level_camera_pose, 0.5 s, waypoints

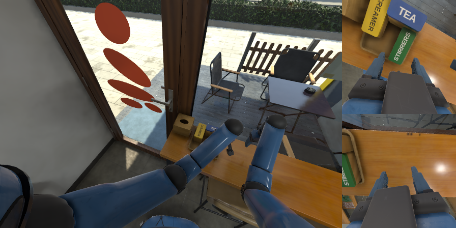R 473 678 385, 4 100 6, 98 -3 -18, 62. L 271 660 404, 4 95 30, 99 0 -15, 70. Base. Camera 1741, 0 73 68, 100 0 0
R618670346504600506598497482062 L568665351504595530599500485070 B500500500

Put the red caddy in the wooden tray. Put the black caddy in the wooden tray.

R619670346504600507598498482062 B494469494
